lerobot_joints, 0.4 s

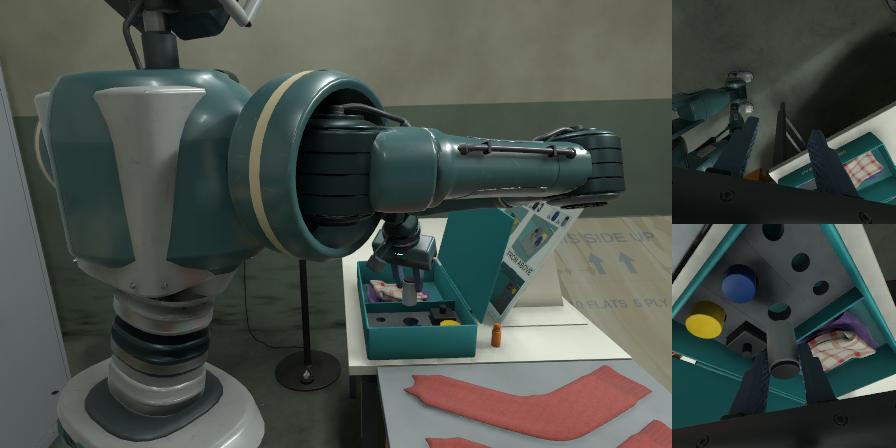R joints 86 37 -107 117 52 -67 83, 456 -105 940, 42 8 -90, -13 99 2, 29. L joints 123 69 -106 129 108 -94 -41, 332 267 1125, 0 0 -100, 99 -17 0, 50. Torso joints 465. Base. Camera -284 -481 1309, 77 58 -28, 60 -80 -3
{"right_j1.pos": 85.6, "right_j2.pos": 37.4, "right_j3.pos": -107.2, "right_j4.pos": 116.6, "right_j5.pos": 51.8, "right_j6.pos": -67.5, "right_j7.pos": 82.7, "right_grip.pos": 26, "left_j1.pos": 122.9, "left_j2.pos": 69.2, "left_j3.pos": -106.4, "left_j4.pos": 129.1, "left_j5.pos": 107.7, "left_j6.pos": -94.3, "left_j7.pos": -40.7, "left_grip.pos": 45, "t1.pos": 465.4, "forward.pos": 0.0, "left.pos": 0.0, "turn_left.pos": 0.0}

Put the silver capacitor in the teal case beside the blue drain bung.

{"right_j1.pos": 81.4, "right_j2.pos": 35.0, "right_j3.pos": -109.2, "right_j4.pos": 110.3, "right_j5.pos": 47.6, "right_j6.pos": -63.2, "right_j7.pos": 82.5, "right_grip.pos": 20, "left_j1.pos": 122.9, "left_j2.pos": 69.2, "left_j3.pos": -106.4, "left_j4.pos": 129.1, "left_j5.pos": 107.8, "left_j6.pos": -94.3, "left_j7.pos": -40.7, "left_grip.pos": 45, "t1.pos": 465.2, "forward.pos": 0.0, "left.pos": 0.2, "turn_left.pos": 0.0}
